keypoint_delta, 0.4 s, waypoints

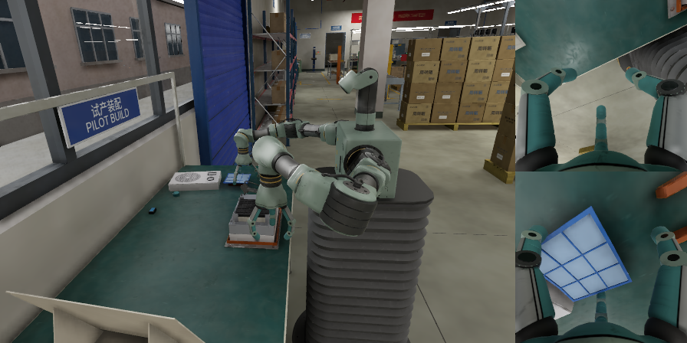R -98 691 1673, 0 100 0, 39 0 -92, 142, tips 0 -87 144, 72 42 146, -74 43 145. L 25 498 802, 1 100 0, 6 0 100, 80, tips 0 48 146, 41 -24 146, -41 -24 146. Base. Camera 1545, -1 36 93, 100 3 0

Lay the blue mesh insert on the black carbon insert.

R518444410500501500500501500t500501500i500500500m501499501 L500500500501500505500500496t500500500i500500500m499500500 B500500500
